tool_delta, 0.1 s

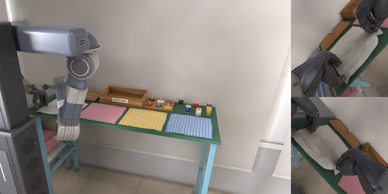R -436 590 1145, 0 100 0, -4 0 100, 0, tips 15 45 124, 21 56 124, 4 50 126, -13 48 122, -28 50 109. L -621 598 1184, 0 100 1, -47 1 -88, 37, tips 14 -21 123, 22 -73 126, 4 -71 126, -13 -72 122, -28 -73 109. Base. Camera 631, 1 40 92, 100 -4 0

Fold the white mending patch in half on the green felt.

R500500500t504531483i499486494m501489494r500500499l500500499 L502501504501500500501t500500501i500500500m500499500r500499500l500499500 B500500500
